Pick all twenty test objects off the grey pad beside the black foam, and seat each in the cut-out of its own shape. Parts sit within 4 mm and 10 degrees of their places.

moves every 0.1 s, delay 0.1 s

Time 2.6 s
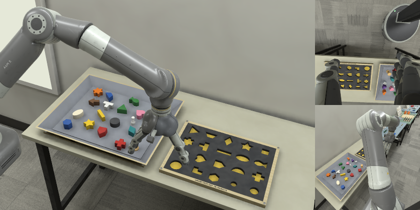C539 R508732470500600500408500539152t500408676i530590678m500590678r470590678e419637506

hold
Ri500503499r500503499
Ri500513494r500513494
Ri500520490r500520490
Ri500528482r500528482
Ri500522485r500522485
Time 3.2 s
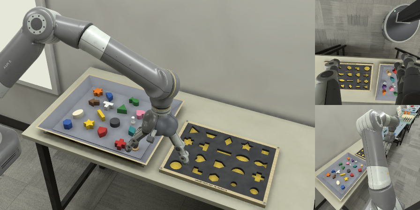C539 R508732470500600500408500538152t500408676i530609669m500590678r470609669e419637506

Ri500515489r500515489
Ri500508494r500508494
hold
Rt500501500m500499500
R499500501500499500500t500509500m500491500
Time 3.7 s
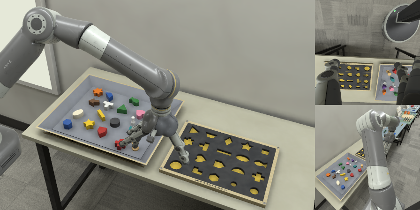C539 R508732470500600500408500538152t500407676i530625657m500590678r470625657e419637506

R498500502500498500500t500512500m500488500
R493501505500494500500t500511500m500489500
R486502510500487500500t500509499m500490499
R478503517500480500500t500508499m500489499
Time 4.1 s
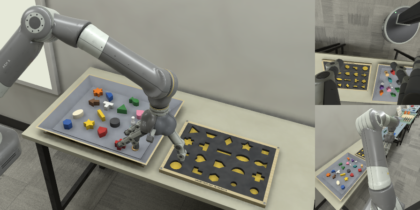C539 R504733472500600500404500528132t500420676i530625657m500576679r470625657e416635506

R471504522500473500500t500507500m500489500
R467505526500469501500t500507500m500488500
R465505527500467501500t500507500m500488500
R465505528500466501500t500508500m500488500
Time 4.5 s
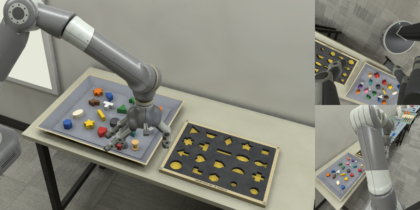C539 R491735484500600500402500481110t500428676i530625657m500561678r470625657e403625506

R465505528499466501500t500508500m500488500
R464505528499466501500t500508500m500488500
R464505528500467501500t500509500m500488500
R465505527500467501500t500509500m500488500
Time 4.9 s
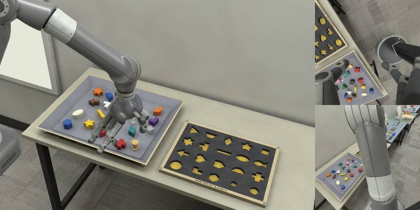C539 R475737497500600499425499434087t500437676i530625657m500547678r470625657e390618503

R465506527500467501500t500510500m500488500
R464506528500467501500t500510500m500488500
R464505528500466501500t500510500m500489500
R464505527500466500500t500511500m500495500
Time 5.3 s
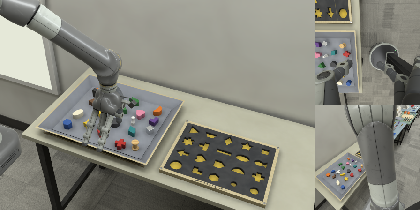C539 R459740510500600499469499405063t500447676i530625657m500534678r470625657e380613498

R464506527500467500500t500511500m500495500
R465506528500467501500t500512500
R465505528500466501500t500512500m500498500
R464506528500466501500
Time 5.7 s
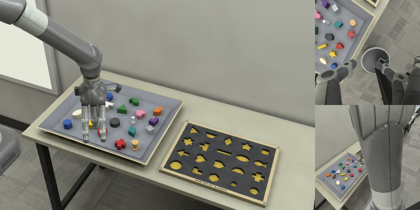C539 R444743523501600498522498403046t500460676i530625657m500529678r470625657e373611494

R464506527500467500500t500507498i500498502m500488497r500498502
R464505527500467500500t500504499i500499500m500499500r500499500
R464505528500466501500t500507498i500499501m500493498r500499501
R465506528500466501500t500503500i500501499m500506501r500501499
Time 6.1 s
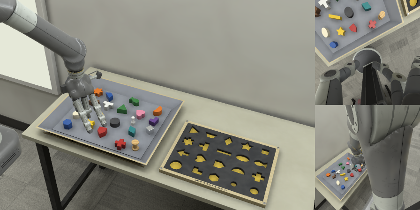C539 R428745535502600498569498428034t500467675i530622660m500524677r470622660e369610492

R465506528500467500500i500504496r500504496
R464505527500467500500t500500501i500503497r500503497
R464505527501466500500
R465506527501466501500i500503497r500503497
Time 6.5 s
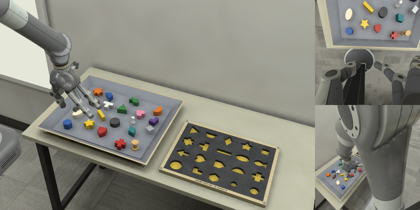C539 R412748549503600499596497473037t500469676i530622659m500529678r470622659e366610494

R465506527500467501500
R464505528500467500500
R464505527500466500500
R465506527501466501500
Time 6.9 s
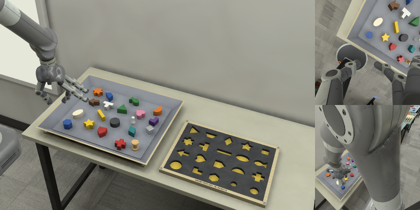C539 R397750561503600500597497526037t500468676i530622659m500529678r470622659e364611499

R465506528501467501500
R465506527500467500500
R464505527500466500500
R465506527501467501500
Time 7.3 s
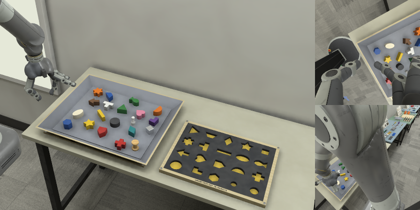C539 R381753574503600501570497571037t500468676i530622659m500529678r470622659e363613507

R466505527501467501500
R470505524501471500500
R474506519501476500500
R482507513500483501500
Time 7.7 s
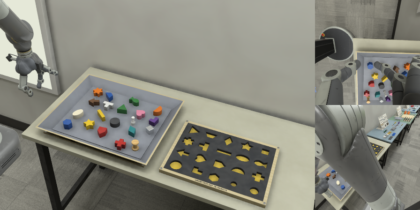C539 R367756585502600503531497595037t500468676i530622659m500529678r470622659e362616514

R490507508500490501500
R496506504
R499503502501499500500
R500501500
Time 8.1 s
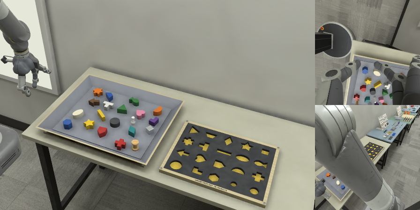C539 R365758588501600503522497598037t500468676i530622659m500529678r470622659e363617518

hold
hold
hold
B500500496
B500500488
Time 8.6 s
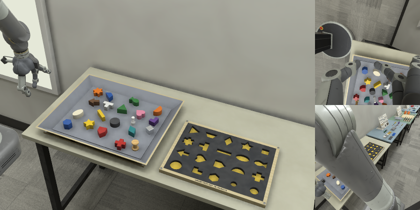C539 R365758588501600503522496597037t500468676i530622659m500529678r470622659e363617517

B500500480
B500500472
R501500500 B500500465
B500500459
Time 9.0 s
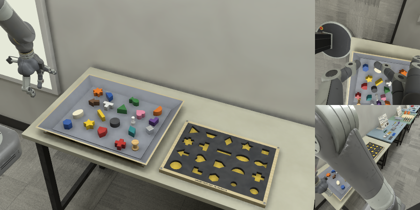C539 R374758586501600503529496596037t500468676i530622659m500529678r470622659e368617516

B500500453
B500500446
R501500499 B500500440
B500500435
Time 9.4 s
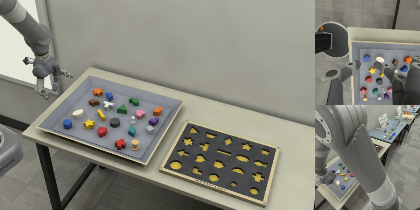C539 R393758581502600503543497590037t500468676i530622659m500529678r470622659e376617513

B500500431
B500500428
B500500424
B500500422
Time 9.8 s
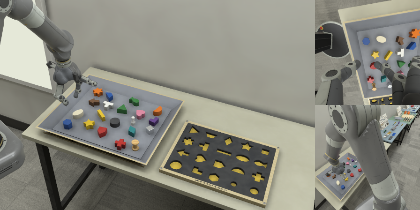C539 R418758569502600503562497579037t500469676i530622659m500529678r470622659e387617505

B500500420
B500500419
B500500419
B500500420
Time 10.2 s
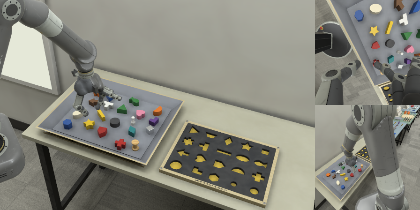C539 R443758548503600502579497561037t500469676i530622659m500529678r470622659e397617495

B500500421
B500500423
B500500426
B500500429
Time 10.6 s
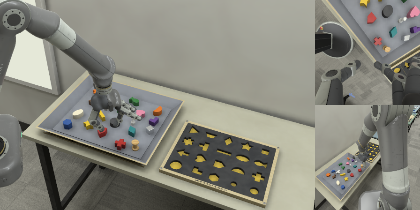C539 R461758523503600501592497540037t500468676i530622659m500529678r470622659e404617482

B500500433
B500500438
B500500443
B500500449
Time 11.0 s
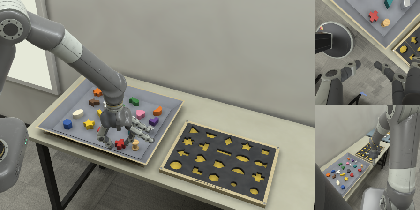C539 R471758500503600501598497520037t500468676i530622659m500529678r470622659e407617471

B500500455
B500500462
R500500501 B500500469
B500500477
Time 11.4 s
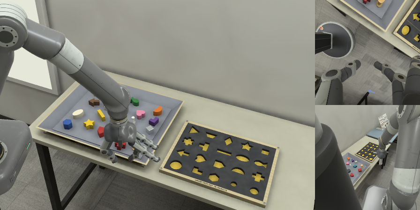C539 R475758483503600500600497507037t500468676i530622659m500529678r470622659e408617464

B500500484
R499500501 B500500491
B502500498
B509500501
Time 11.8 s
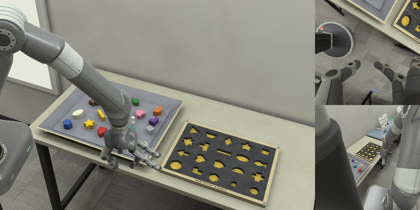C539 R476758478504600500600496503037t500468676i530622659m500529678r470622659e408617463

R501500500 B519500501
B528500501
B537500501
B545500501
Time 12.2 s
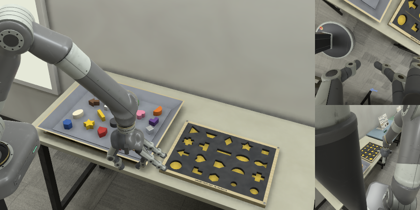C539 R486758477504600500600496503037t500468676i530622659m500529678r470622659e420617461

B551500500
B557500500
B562500501
B565500501
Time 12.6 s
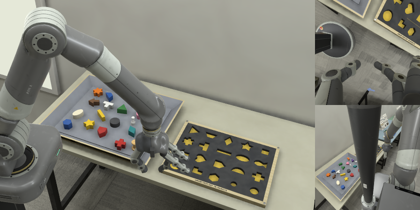C539 R509758474504600500600496503037t500468676i530622659m500529678r470622659e445617458

B566500501
B566500501
B565500501
B562500501
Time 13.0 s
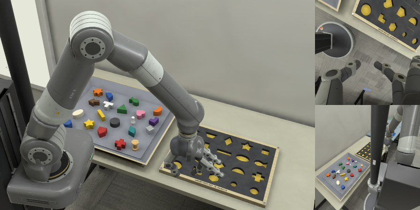C539 R539758470504600500600496503037t500468676i530622659m500529678r470622659e474617454

B558500501
B553500500
R499499500 B546500500
B538500501
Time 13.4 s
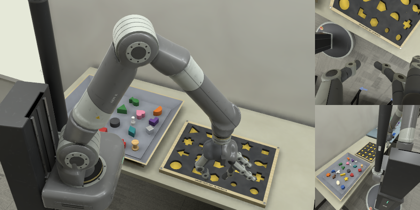C539 R564758467503600500600497504037t500468676i530622659m500529678r470622659e497617450

B529500501
B520500500
B511500500
B503500502
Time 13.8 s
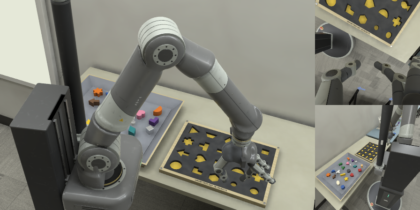C539 R575758465503600500600497504037t500469676i530622659m500529678r470622659e507617449

B500500509
B499500520
B500500531
R500500501 B500500541
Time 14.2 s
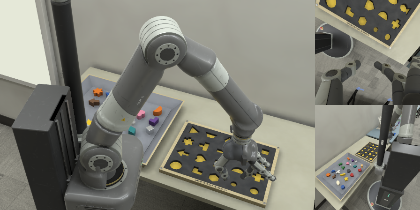C539 R574758471503600500600497508037t500469676i530622659m500529678r470622659e507617452

B500500550
R499500501 B500500558
B500500564
B500500569
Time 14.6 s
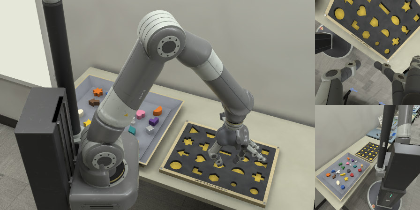C539 R569758491503600501597497524037t500469676i530622659m500529678r470622659e505617462

B500500573
B500500576
B500500577
B500500577
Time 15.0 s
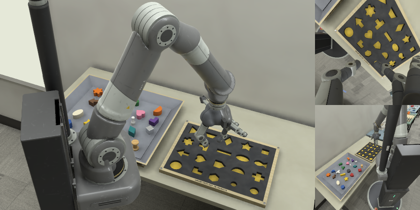C539 R556758517503600501589497546037t500469676i530622659m500529678r470622659e500617475

B500500575
B500500571
B500500566
B500500560
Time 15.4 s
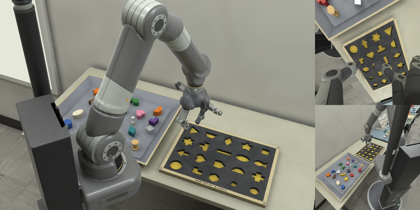C539 R537758540503600502576497565037t500469676i530622659m500529678r470622659e492617486

B500500553
B500500545
B500500535
B500500525
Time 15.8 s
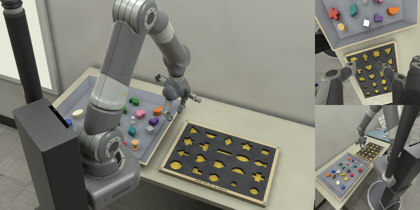C539 R521758552503600502565497576037t500469676i530622659m500529678r470622659e486617491

B500500515
R502500499
hold
hold
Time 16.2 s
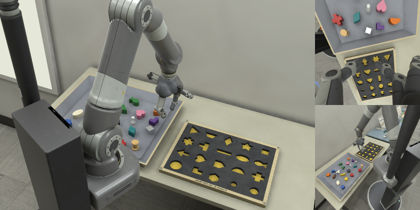C539 R518758555503600502562496578037t500469676i530622659m500529678r470622659e485617492

hold
R498500501
R495502503
R486504509
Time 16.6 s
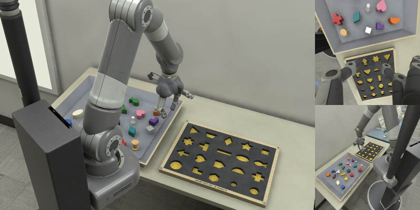C539 R517758555502600503562496578037t500469676i530622659m500529678r470622659e485617493

R477507516
R466511524
R457513530
R451515532
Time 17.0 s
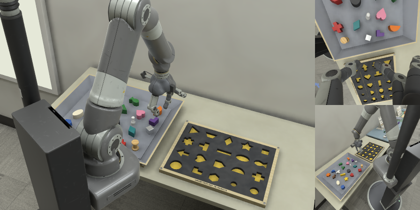C539 R505762564502600502562497578037t500469676i530622659m500529678r470622659e482620501

R449515533
R449515534
R450515534
R450515534
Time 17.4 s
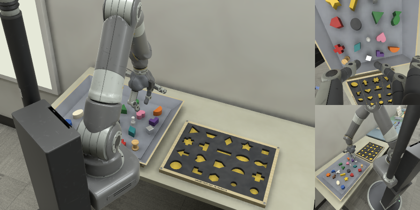C539 R483769579503600502562497578037t500469676i530622659m500529678r470622659e474627515

R449515534501499500500
R449515534
R450515533
R450515533
